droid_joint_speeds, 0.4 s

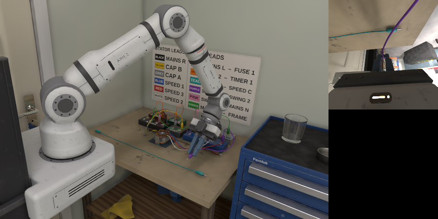R joints 29 52 96 -14 72 -15, 413 -254 95, -65 10 -76, -11 -99 -4, 11. Torso joints 602. Base. Camera -376 -642 602, 78 52 -36, 56 -82 3

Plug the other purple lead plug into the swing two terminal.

[-0.12, -0.40, -0.01, 0.28, -0.14, -0.38, 1.00, 0.000, 0.000, 0.000, 0.000]
